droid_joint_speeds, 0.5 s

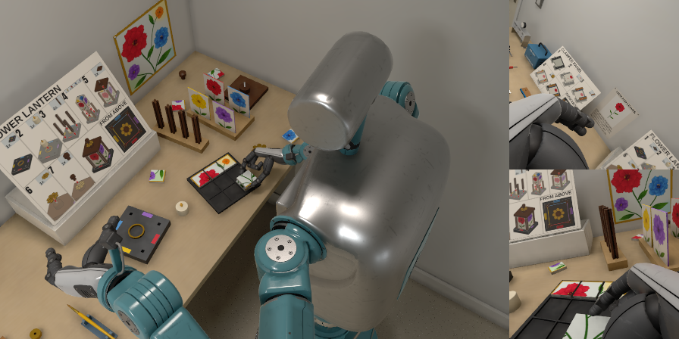R joints -19 12 -5 116 40 -35 30, 379 -135 51, 24 76 -61, 95 -30 0, 28, tips 15 17 124, 15 75 126, 7 45 63. L joints 88 125 -41 126 114 -60 103, 317 429 575, 69 -64 -33, -55 -76 34, 96, tips 15 12 123, 21 -106 124, 4 -106 125. Torso joints 384. Base. Camera -139 600 1279, 34 -50 -80, -84 -54 -2

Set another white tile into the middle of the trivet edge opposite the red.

[0.06, -0.01, -0.07, -0.05, -0.09, 0.02, 0.08, 0.86, 0.000, 0.000, 0.000, 0.000, 0.000, 0.000, 0.000, 0.000, 0.000, 0.00, 0.00, 0.00, 0.00, 0.00, 0.00, 0.00, 0.00, 0.000, 0.000, 0.000, 0.000, 0.000, 0.000, 0.000, 0.000, 0.000, -0.001, 0.000, 0.000, 0.000]
